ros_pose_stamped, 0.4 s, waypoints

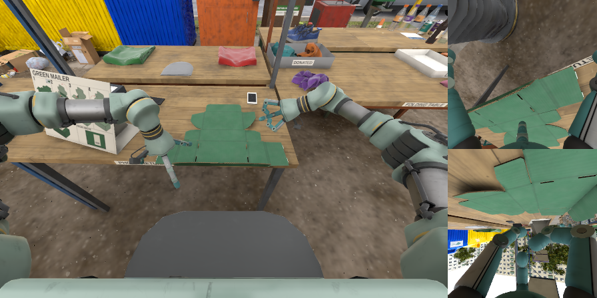R 646 -163 930, 22 78 -59, -72 54 44, 9, tips 0 0 147, 16 10 108, -17 9 108. L 440 193 886, -6 -11 -99, 7 99 -11, 142, tips 0 109 127, 93 -53 131, -92 -53 133. Base. Head 0 50. Camera 103 -1 1378, 64 0 -77, 0 -100 0
right_pose: {position: {x: 0.6455, y: -0.1633, z: 0.9297}, orientation: {x: -0.311, y: 0.835, z: 0.366, w: 0.269}}
right_gripper: {position: 0.0094}
right_thumb: {thumb_x: 0.0000, thumb_y: 0.0001, thumb_z: 0.1469}
right_index: {index_x: 0.0162, index_y: 0.0099, index_z: 0.1079}
right_middle: {middle_x: -0.0165, middle_y: 0.0094, middle_z: 0.1083}
left_pose: {position: {x: 0.4403, y: 0.1932, z: 0.8864}, orientation: {x: -0.035, y: -0.998, z: 0.054, w: 0.027}}
left_gripper: {position: 0.1421}
left_thumb: {thumb_x: 0.0000, thumb_y: 0.1086, thumb_z: 0.1272}
left_index: {index_x: 0.0930, index_y: -0.0534, index_z: 0.1306}
left_middle: {middle_x: -0.0924, middle_y: -0.0534, middle_z: 0.1325}
base: {forward: 0.0000, left: 0.0000, turn_left: 0.000}
head: {pan: 0.001, tilt: 0.872}

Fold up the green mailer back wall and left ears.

right_pose: {position: {x: 0.6892, y: -0.1911, z: 0.9267}, orientation: {x: -0.060, y: 0.790, z: 0.524, w: 0.311}}
right_gripper: {position: 0.0095}
right_thumb: {thumb_x: 0.0000, thumb_y: 0.0002, thumb_z: 0.1469}
right_index: {index_x: 0.0162, index_y: 0.0099, index_z: 0.1078}
right_middle: {middle_x: -0.0166, middle_y: 0.0094, middle_z: 0.1082}
left_pose: {position: {x: 0.4521, y: 0.1521, z: 0.8407}, orientation: {x: -0.034, y: -0.998, z: 0.055, w: 0.026}}
left_thumb: {thumb_x: 0.0000, thumb_y: 0.1099, thumb_z: 0.1261}
left_index: {index_x: 0.0949, index_y: -0.0545, index_z: 0.1290}
left_middle: {middle_x: -0.0962, middle_y: -0.0556, middle_z: 0.1275}
base: {forward: 0.0000, left: -0.0001, turn_left: 0.000}
